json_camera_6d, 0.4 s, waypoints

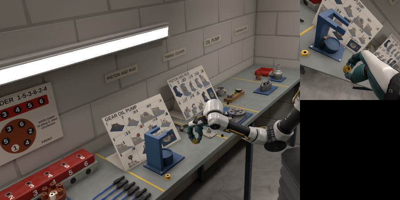R 229 198 1406, 9 92 38, -61 -25 75, 17, tips 15 32 124, 24 65 125, 6 62 125, -11 42 56, -22 42 51. Base. Camera 1695, -9 -92 -38
{"arm": {"position": [0.229, 0.198, 1.406], "rotation": [-0.784, 0.298, -0.544, -0.614, -0.249, 0.749], "gripper": 0.017, "thumb": [0.015, 0.032, 0.124], "index": [0.024, 0.065, 0.125], "middle": [0.006, 0.062, 0.125], "ring": [-0.011, 0.042, 0.056], "little": [-0.022, 0.042, 0.051]}, "base": [0.000, 0.000, 0.000]}

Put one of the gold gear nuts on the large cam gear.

{"arm": {"position": [0.216, 0.135, 1.450], "rotation": [-0.552, 0.356, -0.754, -0.830, -0.142, 0.540], "gripper": 0.002, "thumb": [0.017, 0.044, 0.121], "index": [0.022, 0.056, 0.122], "middle": [0.006, 0.058, 0.123], "ring": [-0.011, 0.043, 0.056], "little": [-0.021, 0.041, 0.052]}, "base": [0.000, 0.000, 0.000]}
